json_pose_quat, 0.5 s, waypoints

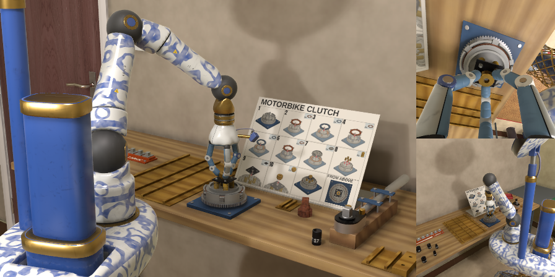R 388 -233 100, 0 0 -100, -83 56 0, 23, tips 0 -18 146, 17 11 146, -17 10 146. Base. Camera -1229 -636 693, 92 26 -28, 27 -96 0
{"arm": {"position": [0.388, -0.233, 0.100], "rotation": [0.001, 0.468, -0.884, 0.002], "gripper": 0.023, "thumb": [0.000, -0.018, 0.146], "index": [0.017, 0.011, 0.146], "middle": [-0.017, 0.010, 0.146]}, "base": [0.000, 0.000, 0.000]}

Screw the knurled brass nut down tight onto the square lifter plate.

{"arm": {"position": [0.388, -0.233, 0.099], "rotation": [0.001, 0.470, -0.883, 0.001], "gripper": 0.026, "thumb": [0.000, -0.019, 0.146], "index": [0.019, 0.013, 0.147], "middle": [-0.018, 0.011, 0.146]}}
